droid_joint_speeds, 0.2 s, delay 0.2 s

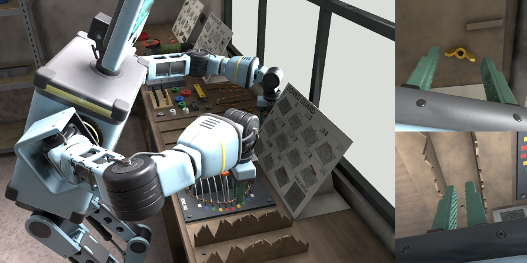R joints 139 49 -106 107 104 -87 39, 485 -245 196, 0 0 -100, -30 95 0, 13. L joints 107 42 -86 61 86 -84 -74, 623 384 39, -1 -1 -100, 100 -5 -1, 54. Torso joints 405. Base. Camera 464 -1029 868, -8 85 -52, 100 8 -4

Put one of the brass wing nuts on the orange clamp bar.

[0.00, 0.00, 0.00, 0.00, 0.00, 0.00, 0.00, 0.88, -0.03, -0.01, 0.00, -0.01, -0.01, 0.02, -0.01, 0.51, 0.000, 0.000, 0.000, 0.00]
